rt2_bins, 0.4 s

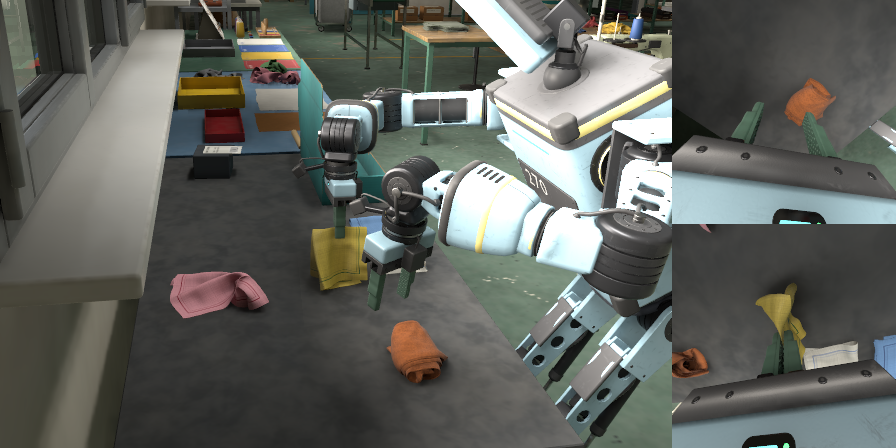R 542 -63 119, 1 8 -100, 0 -100 -8, 3. L 524 291 160, 8 -15 -99, -87 -49 0, 55. Base. Camera 792 1245 710, -17 -90 -40, -98 18 2

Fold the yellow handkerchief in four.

0 128 105 116 140 129 128 255 128 128 128 128 128 128 127 128 128 128
